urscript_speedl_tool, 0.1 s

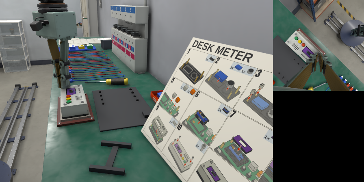R -264 266 695, 0 100 0, -82 0 57, 8. Base. Camera 346, 1 40 92, 100 -1 0

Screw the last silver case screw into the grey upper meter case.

speedl(in_tool([0.002, 0.000, 0.005, 0.01, 0.00, 1.55]), a=5)
rq_move(244)
set_base([0.000, 0.000, 0.00])
